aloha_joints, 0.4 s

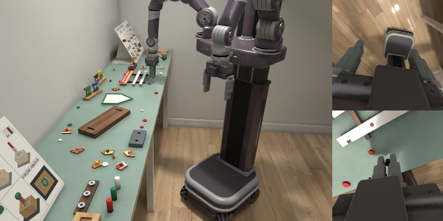R joints 63 43 37 95 -3 4 3, 211 -483 51, 0 -1 -100, -89 -46 0, 12. L joints 6 34 10 99 0 37 -5, 473 227 240, 0 0 -100, 0 -100 0, 94. Torso joints 831. Base. Camera 1302 834 678, -60 -65 -46, -74 67 1
[0.096, 0.588, 0.174, 1.729, -0.002, 0.651, -0.095, 1.00, 1.094, 0.756, 0.645, 1.658, -0.050, 0.076, 0.046, 0.12, 0.831, 0.000, 0.000, 0.000]

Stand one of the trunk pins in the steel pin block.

[0.096, 0.602, 0.141, 1.751, -0.001, 0.648, -0.095, 1.00, 0.784, 0.473, 0.804, 1.832, -0.003, 0.032, -0.007, 0.08, 0.831, 0.000, 0.000, 0.000]
